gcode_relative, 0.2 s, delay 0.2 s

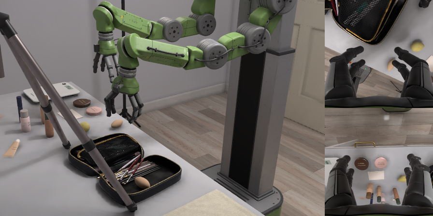R 546 -249 906, 0 0 -100, 0 100 0, 126, tips 18 -74 147, 18 74 147, -18 74 147, -18 -74 147. L 640 30 850, 13 -4 -99, 53 -84 10, 70, tips 18 43 147, 18 -43 147, -18 -43 147, -18 43 147. Camera 1298 1158 1450, -55 -74 -40, -81 59 2

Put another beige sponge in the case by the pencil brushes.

T1 G91 G1 X0.0 Y-0.4 Z-0.2
T2 G91 G1 X-11.4 Y-33.6 Z-12.8 A0.7 B1.5 C-5.8 S70.2
